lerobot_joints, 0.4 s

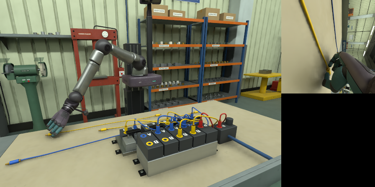R joints 62 72 -9 75 -48 -32 -21, 371 -623 822, 0 -70 -71, 100 0 0, 10, tips 18 29 106, 17 65 108, 7 44 75, -9 40 66, -21 39 60. Torso joints 744. Base. Camera 1193 -436 1212, -90 35 -25, 37 93 -3
{"j1.pos": 62.3, "j2.pos": 71.6, "j3.pos": -8.8, "j4.pos": 75.1, "j5.pos": -48.1, "j6.pos": -31.5, "j7.pos": -20.8, "grip.pos": 10, "thumb_x.pos": 17.6, "thumb_y.pos": 29.2, "thumb_z.pos": 106.2, "index_x.pos": 17.4, "index_y.pos": 65.0, "index_z.pos": 108.0, "middle_x.pos": 6.7, "middle_y.pos": 43.5, "middle_z.pos": 74.6, "ring_x.pos": -9.5, "ring_y.pos": 40.2, "ring_z.pos": 66.0, "little_x.pos": -20.9, "little_y.pos": 38.7, "little_z.pos": 59.8, "t1.pos": 744.4, "forward.pos": 0.0, "left.pos": 0.0, "turn_left.pos": 0.0}

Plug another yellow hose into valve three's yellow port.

{"j1.pos": 62.4, "j2.pos": 72.1, "j3.pos": -8.8, "j4.pos": 74.6, "j5.pos": -48.1, "j6.pos": -31.5, "j7.pos": -20.8, "grip.pos": 3, "thumb_x.pos": 17.3, "thumb_y.pos": 34.2, "thumb_z.pos": 106.0, "index_x.pos": 18.5, "index_y.pos": 59.8, "index_z.pos": 107.8, "middle_x.pos": 6.6, "middle_y.pos": 43.6, "middle_z.pos": 74.7, "ring_x.pos": -9.5, "ring_y.pos": 40.1, "ring_z.pos": 65.3, "little_x.pos": -20.7, "little_y.pos": 38.6, "little_z.pos": 59.8, "t1.pos": 744.3, "forward.pos": 0.0, "left.pos": 0.0, "turn_left.pos": 0.0}
